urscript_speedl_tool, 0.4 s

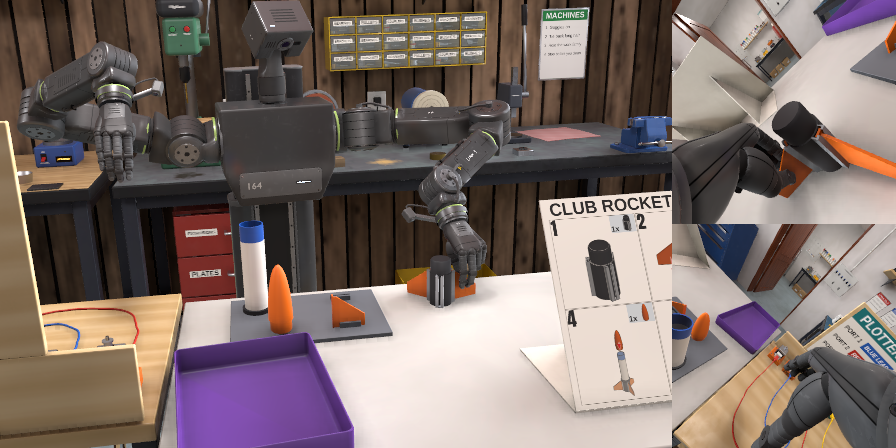R -379 246 1188, 0 100 0, 22 0 -98, 81, tips 13 -10 103, 18 89 104, 3 90 105, -11 90 102, -24 88 86. L 230 500 1231, 7 99 -10, -30 12 95, 0, tips 12 -34 104, 18 -44 105, 5 -42 105, -9 -36 47, -18 -35 42. Base. Camera 533, -1 29 96, 100 3 0

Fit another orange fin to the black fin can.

speedl(in_tool([0.000, 0.000, 0.000, 0.00, 0.00, 0.00]), a=5) # right
rq_move(0) # right
set_thumb([0.000, 0.000, 0.000]) # right
set_index([0.000, 0.000, 0.000]) # right
set_middle([0.000, 0.000, 0.000]) # right
set_ring([0.000, 0.000, 0.000]) # right
set_little([0.000, 0.000, 0.000]) # right
speedl(in_tool([0.011, 0.036, -0.006, -0.03, -0.08, -0.72]), a=5) # left
rq_move(253) # left
set_thumb([0.000, 0.000, 0.000]) # left
set_index([-0.002, 0.003, 0.000]) # left
set_middle([0.000, 0.003, 0.000]) # left
set_ring([0.000, 0.000, 0.000]) # left
set_little([0.000, 0.000, 0.000]) # left
set_base([0.000, 0.000, 0.000])
